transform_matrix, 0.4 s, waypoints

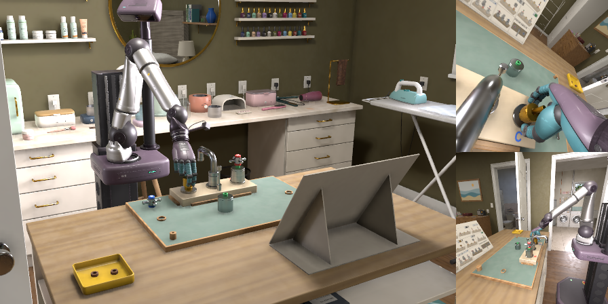R 489 109 91, -1 0 -100, 98 -19 -1, 46, tips 15 16 124, 24 78 126, 7 77 125, -10 40 66, -21 39 59. Base. Camera 2002 -533 674, -85 45 -28, 47 89 1
matrix: 0.190 0.982 -0.013 0.489 0.982 -0.190 0.002 0.109 0.000 -0.013 -1.000 0.091; gripper: 0.046; thumb: 0.015 0.016 0.124; index: 0.024 0.078 0.126; middle: 0.007 0.077 0.125; ring: -0.010 0.040 0.066; little: -0.021 0.039 0.059
base: 0.000 0.000 0.000

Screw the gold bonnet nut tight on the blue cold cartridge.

matrix: -0.359 0.933 0.002 0.490 0.933 0.359 0.001 0.108 0.000 0.002 -1.000 0.092; thumb: 0.015 0.017 0.124; index: 0.023 0.078 0.126
